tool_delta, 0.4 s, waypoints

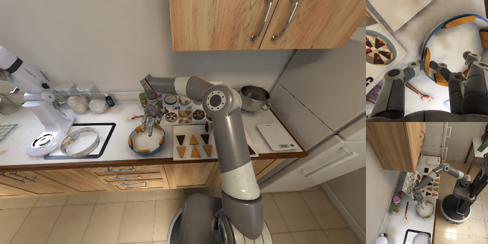R -177 607 555, -4 100 -4, -55 -6 -84, 8, tips 0 -17 176, 30 94 176, 0 15 178, -30 95 176. Base. Head 11 47. Camera 694, 0 73 68, 100 0 0

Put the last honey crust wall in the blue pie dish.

R500496523501500500492t500507497i500500500m500488495r500500500 B500500501 E500500
